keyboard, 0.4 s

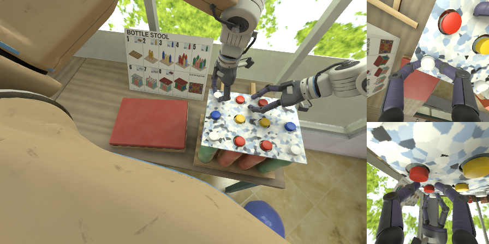R 249 442 324, -59 76 28, -43 0 -90, 30, tips 0 -24 145, 0 22 146. L 125 441 354, 0 100 0, 32 0 -95, 23, tips 0 20 145, 0 -19 145. Base. Head 31 61. Camera 1478, 0 88 48, 100 0 0

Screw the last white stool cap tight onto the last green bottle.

R> x17 thumb 0 6 -2 index 0 -14 -5 L> d1 r2 e29 z8 thumb 0 23 7 index 0 -30 11
